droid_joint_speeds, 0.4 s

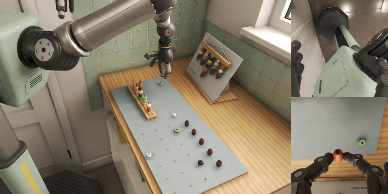R joints -32 126 12 105 -54 20 82, 488 -472 135, 7 0 -100, 71 70 5, 15, tips 0 -19 145, 23 89 139, 0 13 146, -23 88 140. L joints 162 -12 -95 82 -65 85 -127, 227 -169 481, -22 3 -98, -82 -55 16, 126, tips 0 76 145, 23 -74 147, 0 -74 147, -23 -74 147. Torso joints 754. Camera -411 -705 728, 73 27 -63, 35 -94 1

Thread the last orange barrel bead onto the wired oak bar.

[-0.14, -0.02, 0.11, -0.41, -0.12, 0.60, 0.25, 1.00, 0.000, 0.000, 0.000, 0.000, 0.000, 0.000, 0.000, 0.000, 0.000, 0.000, 0.000, 0.000, 0.00, 0.00, 0.00, 0.00, 0.00, 0.00, 0.00, 0.00, 0.000, 0.000, 0.000, 0.000, 0.000, 0.000, 0.000, 0.000, 0.000, 0.000, 0.000, 0.000, 0.000]
